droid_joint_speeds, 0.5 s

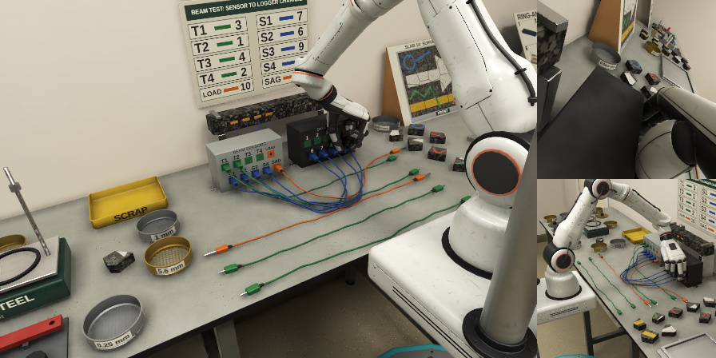R joints -4 31 99 -63 74 105, 632 -95 46, 4 0 -100, -11 -99 0, 13, tips 18 49 176, 33 82 178, 8 84 178, -14 59 80, -31 60 72. Torso joints 468. Base. Camera -234 552 539, 80 -34 -49, -44 -90 -9

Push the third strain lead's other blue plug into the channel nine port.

[-0.01, -0.03, 0.07, 0.00, -0.05, 0.04, 0.89, 0.002, -0.003, 0.001, 0.000, 0.000, 0.000, 0.000, 0.000, 0.000, 0.000, 0.000, 0.000, 0.000, 0.000, 0.000, 0.000, 0.000, 0.000, 0.000]
